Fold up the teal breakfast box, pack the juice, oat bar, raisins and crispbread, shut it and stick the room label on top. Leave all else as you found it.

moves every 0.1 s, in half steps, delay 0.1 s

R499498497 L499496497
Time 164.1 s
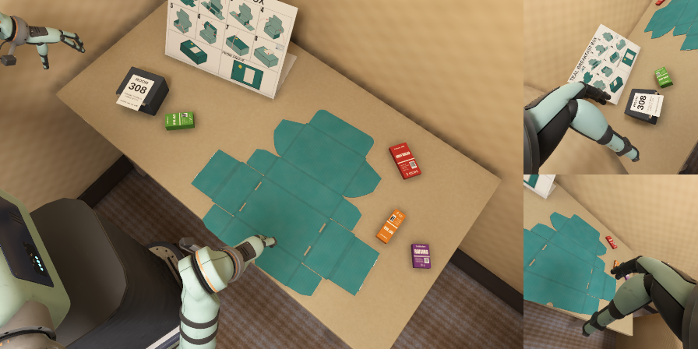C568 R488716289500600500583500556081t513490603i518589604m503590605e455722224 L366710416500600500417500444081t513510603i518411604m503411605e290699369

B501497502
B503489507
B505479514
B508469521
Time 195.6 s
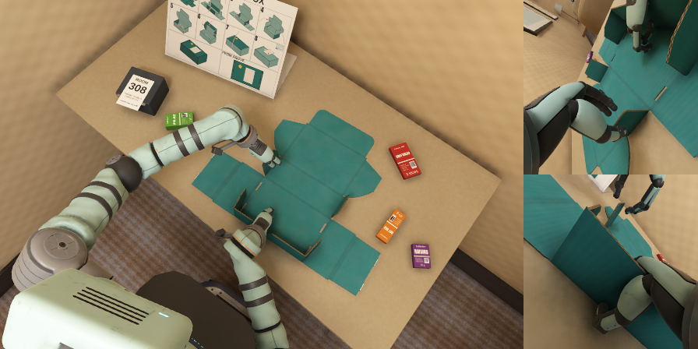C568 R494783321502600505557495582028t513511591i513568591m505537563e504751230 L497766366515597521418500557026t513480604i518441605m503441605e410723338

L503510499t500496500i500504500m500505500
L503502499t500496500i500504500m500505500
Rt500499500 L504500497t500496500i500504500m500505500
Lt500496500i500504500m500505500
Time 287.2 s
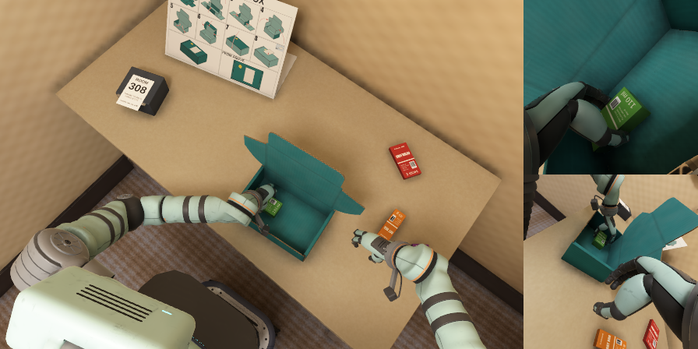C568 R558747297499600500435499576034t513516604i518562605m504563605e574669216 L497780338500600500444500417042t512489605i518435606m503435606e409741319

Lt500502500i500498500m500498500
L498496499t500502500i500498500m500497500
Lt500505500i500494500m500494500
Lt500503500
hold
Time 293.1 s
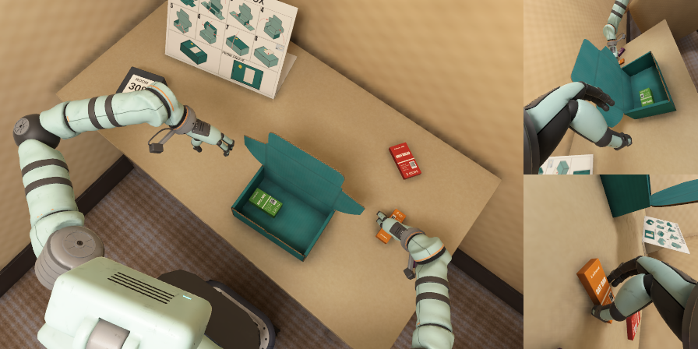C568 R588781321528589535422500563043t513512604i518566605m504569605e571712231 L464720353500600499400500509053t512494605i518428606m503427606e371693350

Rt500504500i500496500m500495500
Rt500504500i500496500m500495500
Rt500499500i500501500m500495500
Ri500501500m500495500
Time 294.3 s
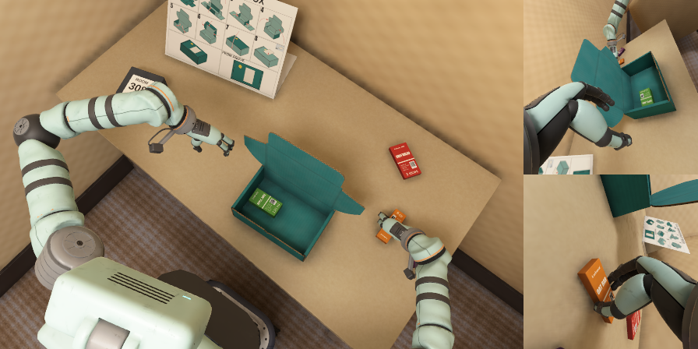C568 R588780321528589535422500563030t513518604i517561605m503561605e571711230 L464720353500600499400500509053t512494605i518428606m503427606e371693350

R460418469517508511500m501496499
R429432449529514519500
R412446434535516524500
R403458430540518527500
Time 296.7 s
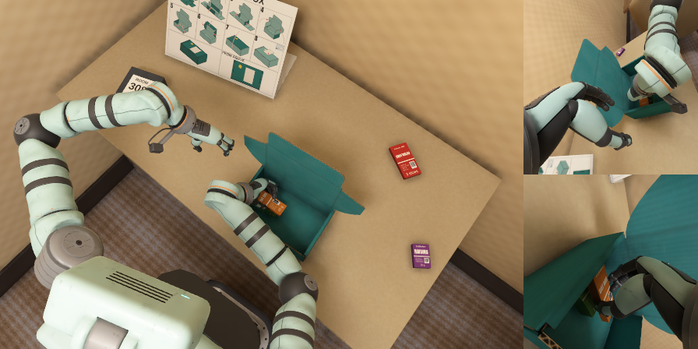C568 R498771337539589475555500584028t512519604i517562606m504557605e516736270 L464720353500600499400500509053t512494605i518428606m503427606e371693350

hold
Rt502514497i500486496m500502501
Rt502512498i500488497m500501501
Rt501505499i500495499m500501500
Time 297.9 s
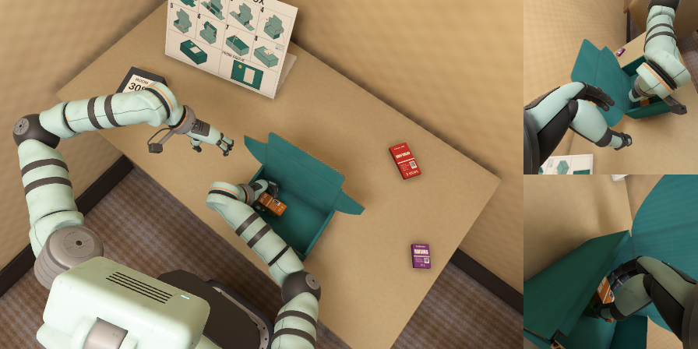C568 R498772337538589475555500583040t512513604i517568606m503562604e517736271 L464720353500600499400500509053t512494605i518428606m503427606e371693350

Rt500482499i500516499m500523499
Rt500486499i500512499m500512500
Rm500503501
hold
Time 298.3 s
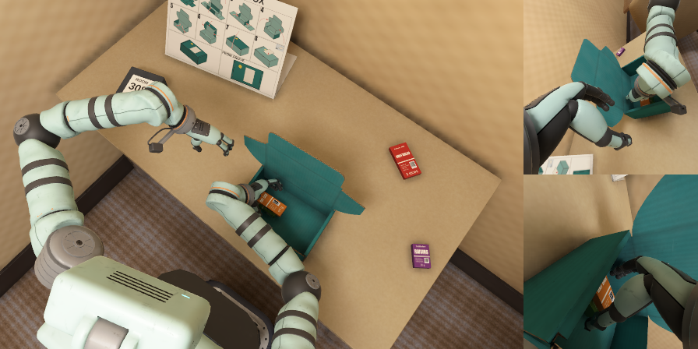C568 R498773337538589475555500583081t512492604i518587605m504591604e517736271 L464720353500600499400500509053t512494605i518428606m503427606e371693350

Rm500498501
Rm500499500
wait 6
R501492498
R503452495e503494504
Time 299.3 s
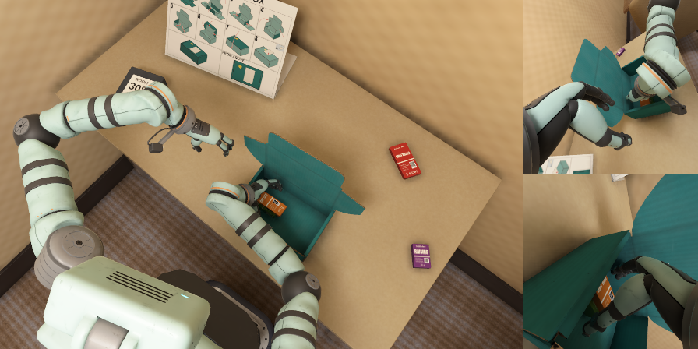C568 R498772337538589475555500583081t512489603i518589604m504590605e517736271 L464720353500600499400500509053t512494605i518428606m503427606e371693350

R508408488503498504500e512490504
R536410469508490515500e556502477
R568434440517480529500e604520435
R590462422522474536500e640516398
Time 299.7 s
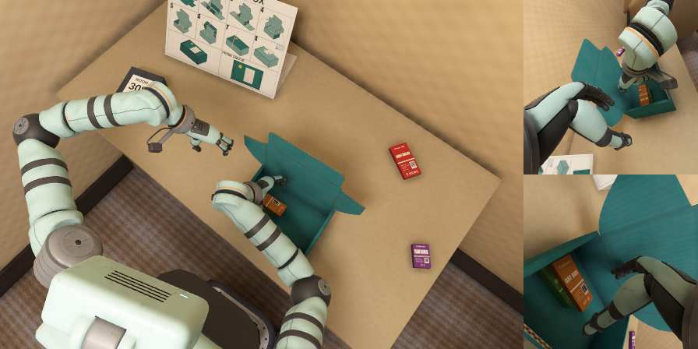C568 R503757333531593482550500586081t512489603i518589604m504590605e523736268 L464720353500600499400500509053t512494605i518428606m503427606e371693350

R598482415523472538500
R597490412523470538500
R596492414525470539500
R596492414526470542500
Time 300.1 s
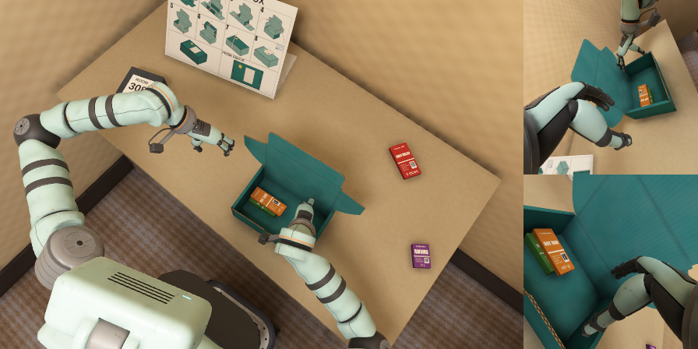C568 R523754315504600504530495595081t512489603i517589604m504590605e553737239 L465720353500600499400500509053t512494605i518428606m503427606e371693350

R596492414525468539500e544460303
R602494425522472533500e522448339
R610496441516478526500e513444388
R618500465508486511500
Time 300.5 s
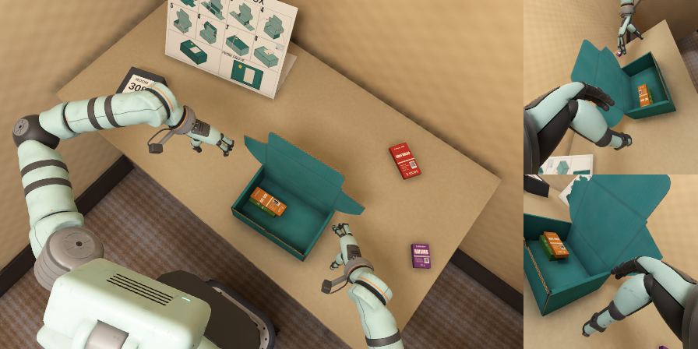C568 R544753298474595518511484598081t512489603i517589604m504590605e564728199 L464719353500600499400500509053t512494605i518428606m503427606e371693349

R621504491498494495500
R618506505490498484500
R615508508487500480500
R614506509486502478500
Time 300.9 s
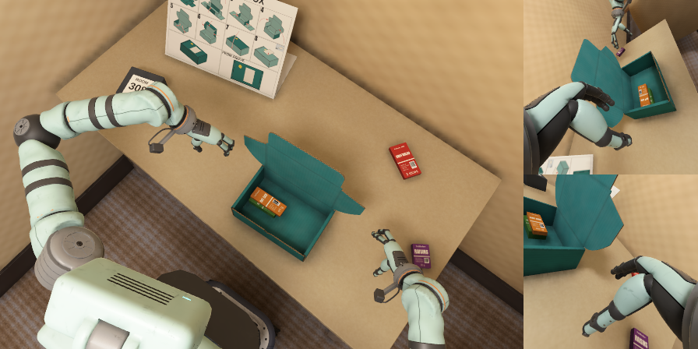C568 R570754296477596515506486599081t512489603i517589604m504590605e567720194 L465720353500600499400500509053t512494605i518428606m503427606e371693350

R615506510485502477500
R614510509485500477500
R609516509486500478500 L498498499
R583534508491502482500
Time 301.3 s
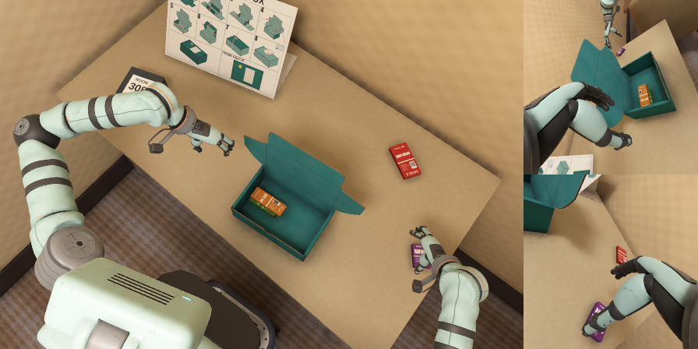C568 R596757298492600504504496600081t512489603i517589604m504590605e571717205 L464720353500600500400500509053t512494605i518428606m503427606e371693350

R551556505493502488500
R524544501
R505516498498500495500
hold
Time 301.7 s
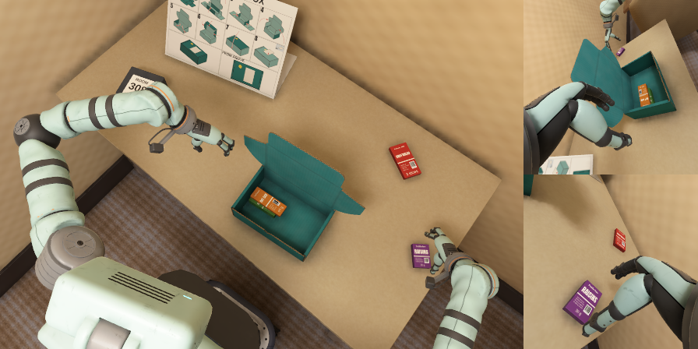C568 R607766299498600500504500600081t512489603i517589604m504590605e570720214 L465720353500600499400500509053t512494605i518428606m503427606e371693350

hold
R498524499t500506501i500499500m500498500
R497552501t500509501i500496501m500494500
R497556501t500509501i500493501
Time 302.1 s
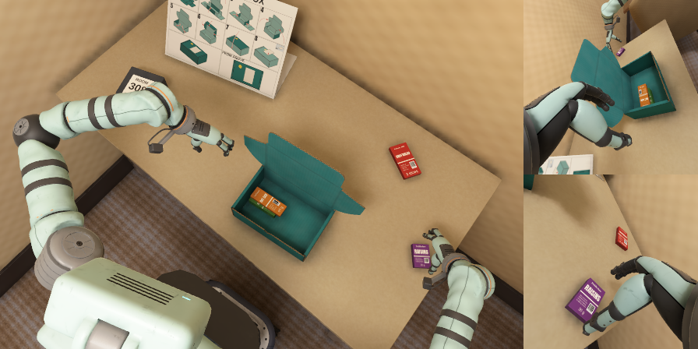C568 R607771299500600500504500600081t513492604i517588604m504589605e569721215 L464720353500600499400500509053t512494605i518428606m503427606e371693350

R497548501t500506500i500493500m500494500
R498534499t500506500i500494500m500494500
R496520498t500505500i500495500m500495500
R496508498t500506500i500494500m500495500
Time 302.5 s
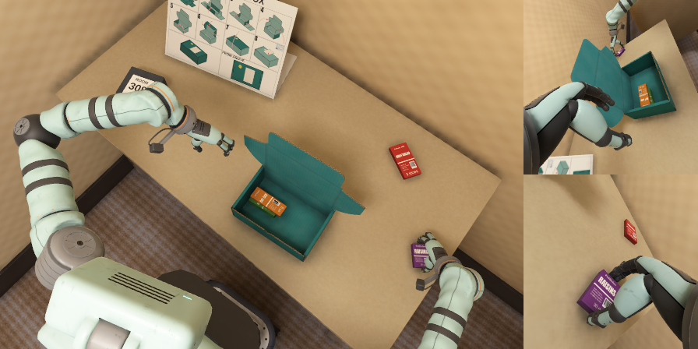C568 R607781300499600500504500600066t513501604i517580605m504581605e567726217 L464720353500600499400500509053t512494605i518428606m503427606e371693350

Rt500502500i500498500m500495500
Rm500499500
Rt500509500i500495500m500498500
Rt501517500i500490501m500497500
Rt501522499i500487501m500494500
hold
Ri500486500m500493500
R498490499
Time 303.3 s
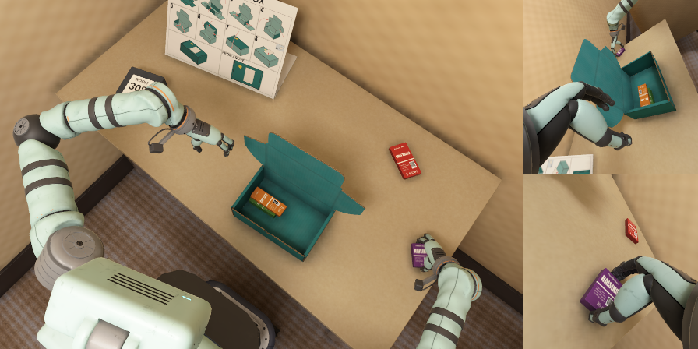C568 R606781300500600500504500600061t513504604i518578605m504578605e566727218 L464720353500600499400500509053t512494605i518428606m503427606e371693350

R496456498500502500500
R486422497
R452420494500508500500
R416434490500514500500
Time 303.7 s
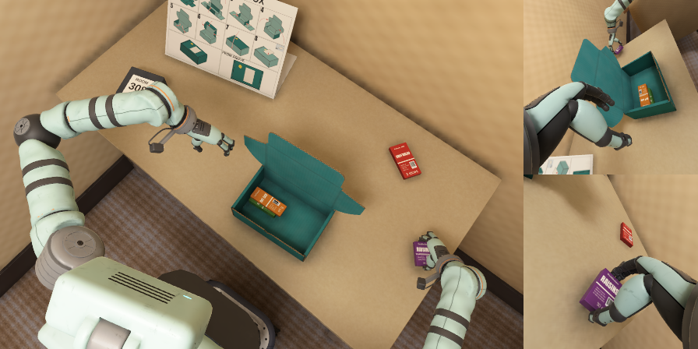C568 R605773300500600500505500600061t512504605i518577605m504578605e568723214 L465720353500600499400500509053t512494605i518428606m503427606e371693350

R394448490502516501500
R383460489501518503500e500492460
R378466489499520502500e497500474
R380466490499520502500e497500487
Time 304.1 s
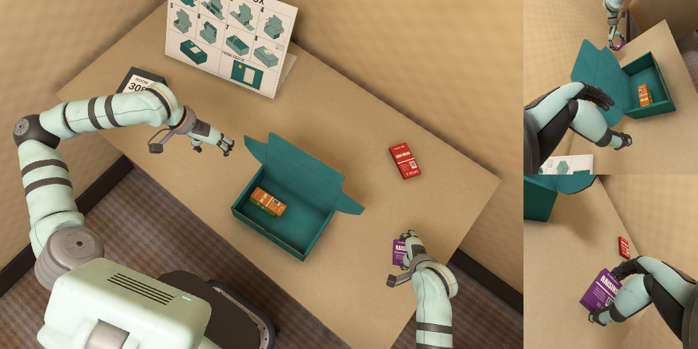C568 R584762298501600500517500598061t512504605i518577605m504578605e570718202 L464720353500600499400500509053t512494605i518428606m503427606e371693350

R380466490501518503500e498504504
R378466493501518503500e499512524
R381472510499520502500e496524558
R387478531499520502500e490534593
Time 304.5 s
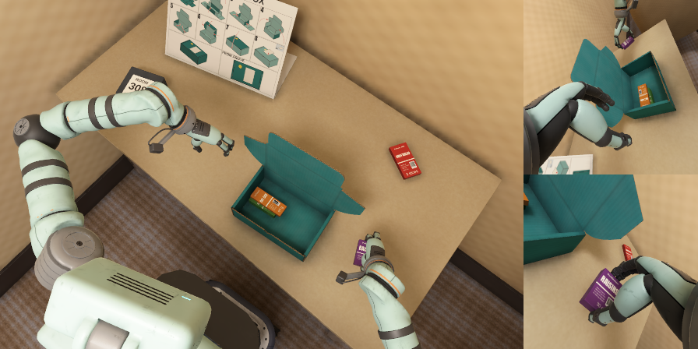C568 R558755296500600500532500595061t512504605i518577605m504578605e569720202 L464720353500600499400500509053t512494605i518428606m503427606e371693350

R396486558499520502500
R406496576500520500500
R414504584500518500500
R420518581500518500500
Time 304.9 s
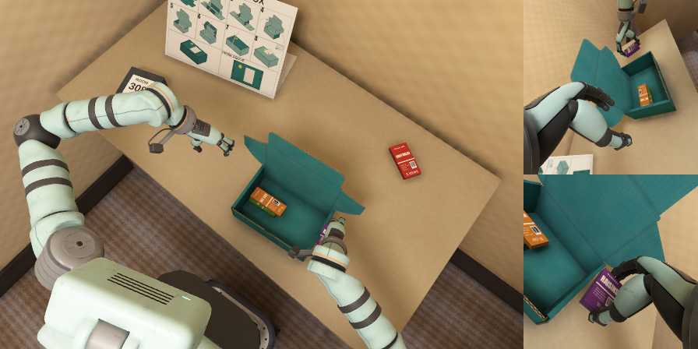C568 R535753308500600500547500588061t512504605i518577605m504578605e565727227 L464720353500600499400500509053t512494605i518428606m503427606e371693350

R443554557502514501500
R468586529502506501500
R489590508502502501500
R502582496
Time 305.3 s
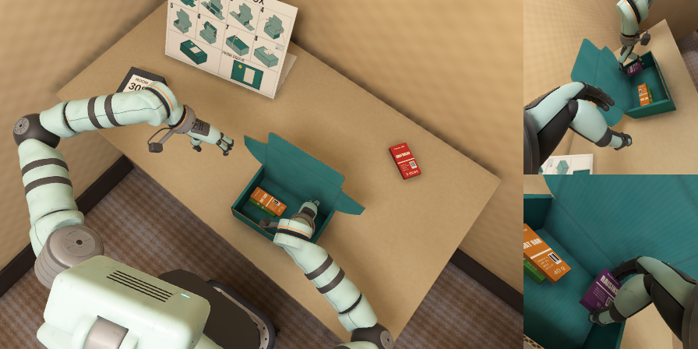C568 R522764321500600499555501583061t512504605i518577605m504578605e553735243 L464720353500600499400500509053t512494605i518428606m503427606e371693350

R505566494
R504548496
R503526495
Rt502521498i499487500
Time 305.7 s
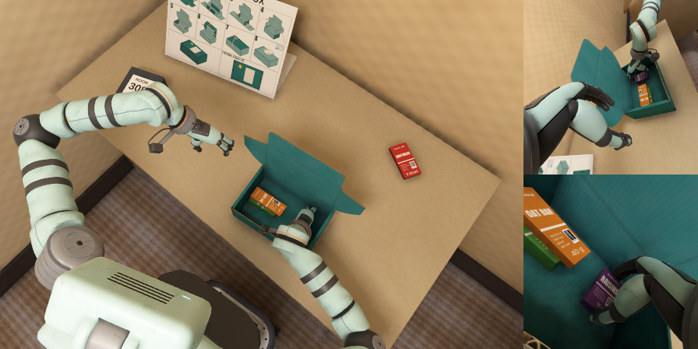C568 R522779321500600500556500583061t512504605i518577605m504578605e551740239 L464720353500600499400500509053t512494605i518428606m503427606e371693350

R502498496
hold
hold
hold
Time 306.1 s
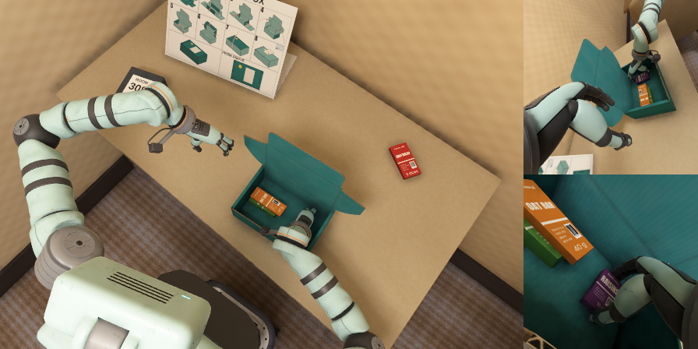C568 R523781321500600500556500583061t513504604i517577605m504578605e551740239 L464720353500600499400500509053t512494605i518428606m503427606e371693350

hold
R502496496
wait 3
Rt500510500i500493500m500497500
Rt500500501i500499500m500499500
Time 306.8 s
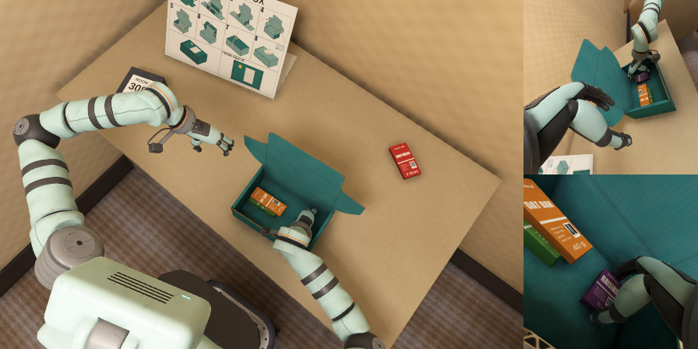C568 R523780321500600500556500583061t513504604i517577605m504578605e551740238 L464720353500600499400500509053t512494605i518428606m503427606e371693350

Rt500499500i500501500m500501500
Rt500499500i500502500m500502500
Rt500499500i500503500m500503500
Rt500498500i500503500m500503500
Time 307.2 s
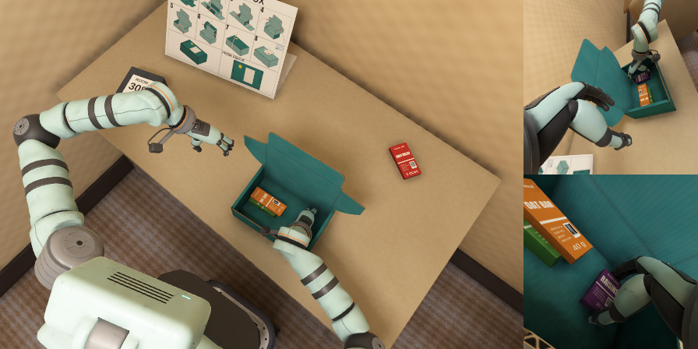C568 R523780321500600500556500583065t513502605i517579605m504579605e551740238 L464720353500600499400500509053t512494605i518428606m503427606e371693350

Rt500493500i500505500m500505500
Rt500495500i500502500m500503500
Rm500501500
Rm500499500
R501496498
hold
R501466498e509486509
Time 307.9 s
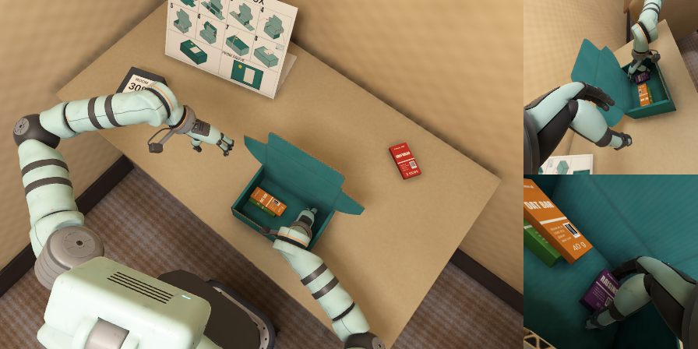C568 R523780321500600500556500583074t513496605i517583605m504583605e551740238 L464720353500600499400500509053t512494605i518428606m503427606e371693350

R501414498e515472519
R508384488500496500500e522464513
R520382470500492500500e538458496
R541404444500484500500e554454460
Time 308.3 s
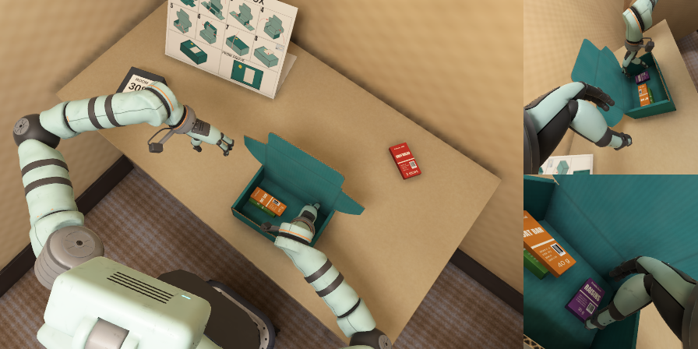C568 R524765320500600500555500584074t513496605i517583605m504583605e554735240 L464720353500600499400500509053t512494605i518428606m503427606e371693350

R562436419498476499500e562454410
R575458403498470499500e559452375
R577466400500468500500e546446358
R575470399499470502500e530436350
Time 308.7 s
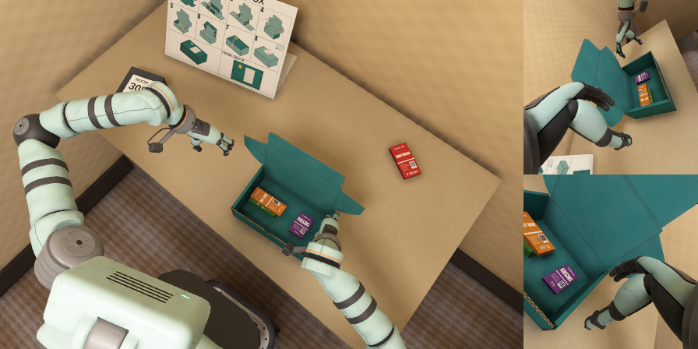C568 R536750304500600500540500592074t513496605i517583605m504583605e567725222 L464720353500600499400500509053t512494605i518428606m503427606e371693350

R577470398497470501500e513422348
R577470400498468499500e497410353
R575468399500468500500e479398367
R577468400500468500500e464406379
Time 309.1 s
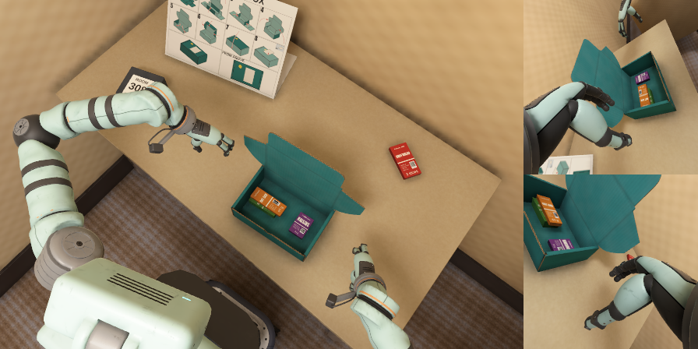C568 R552744282500600500517500599074t513496605i517583605m504583605e570708189 L464720353500600499400500509053t512494605i518428606m503427606e371693350

R576468401500470500500e454446404
R576468401498470499500e453494423
R576468401498470499500e459522444
R558476424498476499500e475518470
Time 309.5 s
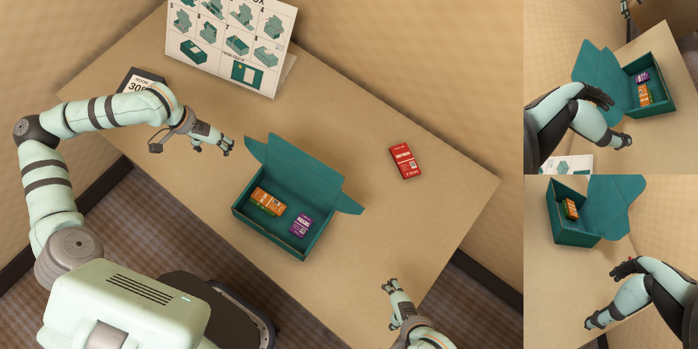C568 R569737261500600501493499600074t513496605i517583605m504583605e560697166 L464720353500600499400500509053t512494605i518428606m503427606e371693350

R528488462498488499500e493502492
hold
hold
hold
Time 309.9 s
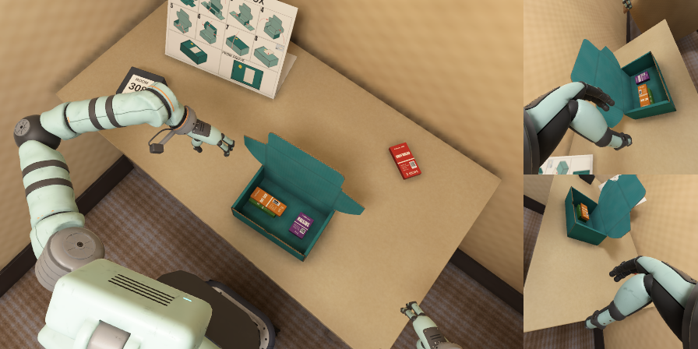C568 R577734251500600500482499598074t513496605i517583605m504583605e556700161 L465720353500600499400500509053t512494605i518428606m503427606e371693350

hold
hold
hold
R496496498
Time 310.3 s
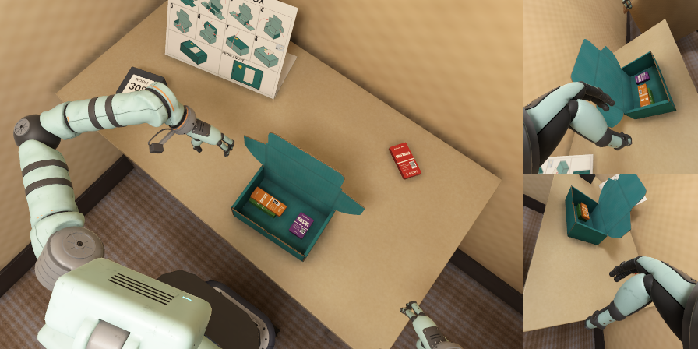C568 R577734250500600500482500598074t513496605i517583605m504583605e556699161 L464720353500600499400500509053t512494605i518428606m503427606e371693350

hold
hold
hold
B501500504
B506498517
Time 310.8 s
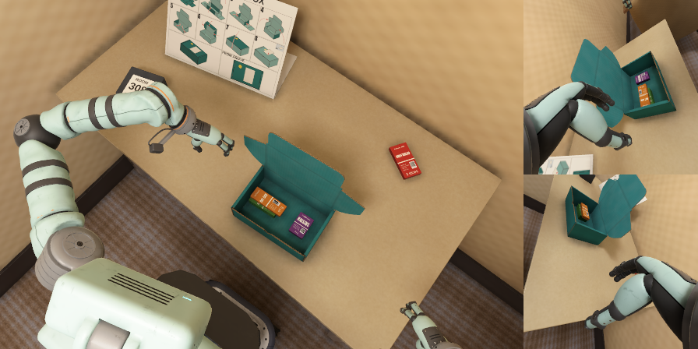C568 R576734251500600500482500598074t513496605i517583605m504583605e556699161 L464720353500600499400500509053t512494605i518428606m503427606e371693350

B512497533
R503500504 B516496548
B520495558
B522494563
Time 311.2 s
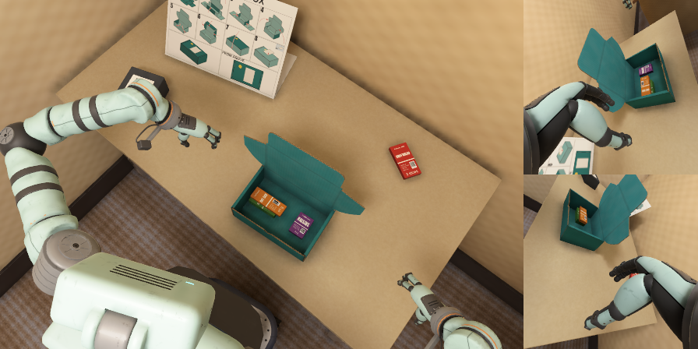C568 R578734270500600500471500596074t513496605i517583605m504583605e566699175 L455720358500600500400500497053t512494605i518428606m503427606e364693346

B521495562
B519496555
B515496544
B509497528
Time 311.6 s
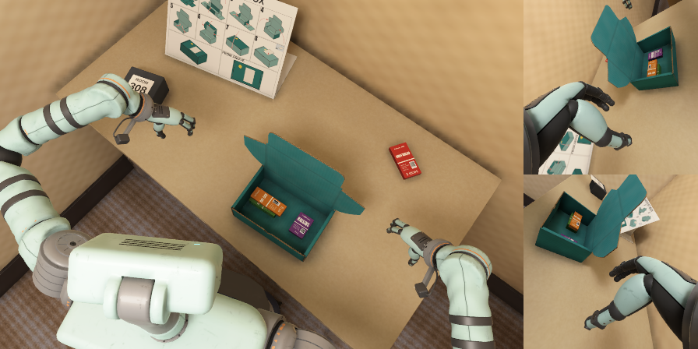C568 R576734300500600500454500589074t513496605i517583605m504583605e582699205 L439720365500600499402500480053t512494605i518428606m503427606e352693336

B504499511
hold
hold
hold
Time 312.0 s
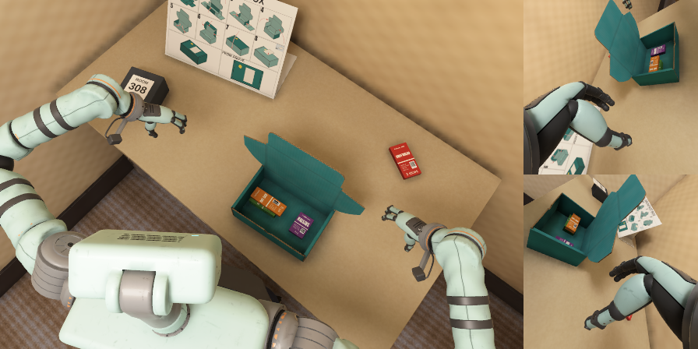C568 R575734305500600500451500587074t513496605i517583605m504583605e585700214 L436720365500600500403500476053t512494605i518428606m503427606e348693332

hold
hold
hold
hold
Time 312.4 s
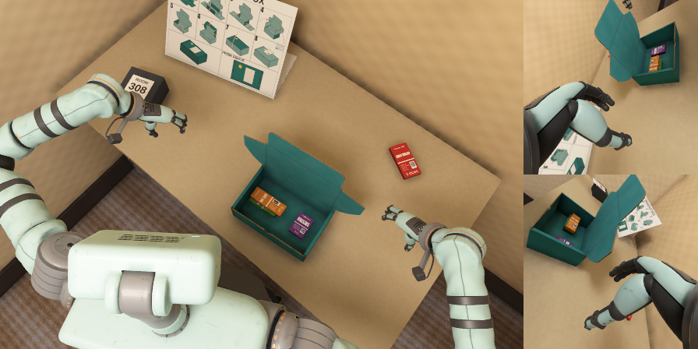C568 R575734305500600500451500587074t513496605i517583605m504583605e585699214 L436720366500600499403500477053t512494605i518428606m503427606e349693333

R501498503500504500500i500501500m500501500
R514508534503526504500t500495499i500504500m500506500
R528520565503550508500i500504500
R534524579505560509500i500503499
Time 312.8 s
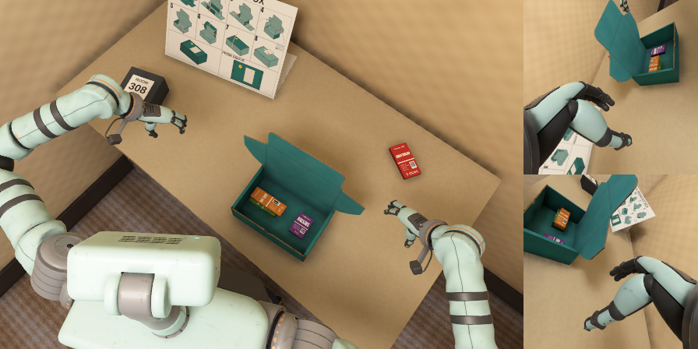C568 R578736311498600501464499593080t513493604i517586605m504586605e586699216 L436720366500600500403500477053t512494605i518428606m503427606e349693333

R536524580505562507500e515488552
R536524580505562507500t500499500e514502558
R534522579507564508500e510524565
R534524579507564508500e504550569
